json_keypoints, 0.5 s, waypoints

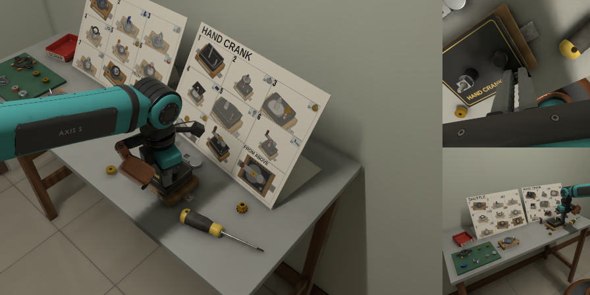R 537 133 866, 0 0 -100, 5 -100 0, 7. Base. Camera 346 -488 1602, 34 62 -71, 88 -48 0
{"arm": {"points": [536.7, 132.9, 985.9, 535.9, 146.4, 865.9, 537.2, 119.0, 865.9]}, "base": [0.0, 0.0, 0.000]}

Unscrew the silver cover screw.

{"arm": {"points": [537.1, 133.1, 985.7, 535.7, 152.6, 865.7, 537.6, 112.9, 865.7]}, "base": [-0.1, 0.2, 0.000]}
